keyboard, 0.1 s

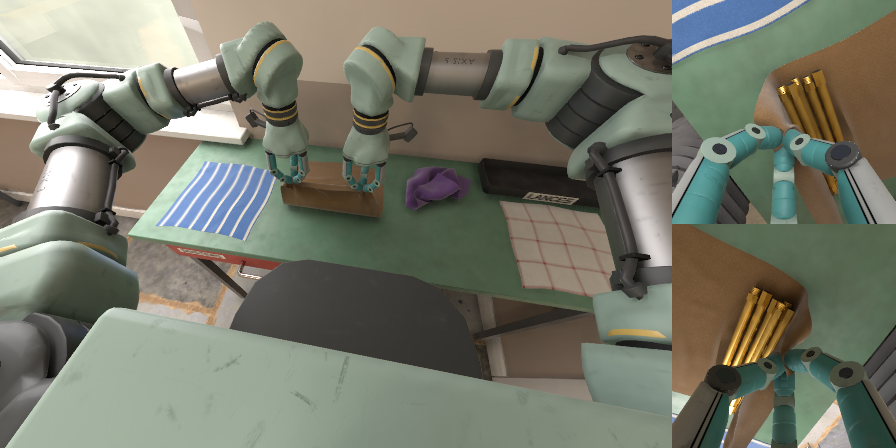R 61 382 367, 1 100 -1, -24 0 -97, 0, tips 0 -6 147, 10 3 147, -5 3 146. L -101 383 394, -1 100 0, 7 0 100, 0, tips 0 6 147, 10 -4 146, -5 -3 147. Base. Head 10 56. Camera 1247, 0 83 56, 100 0 0

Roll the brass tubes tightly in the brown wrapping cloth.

R> w3 k1 z43 L> f1 w3 k1 z43
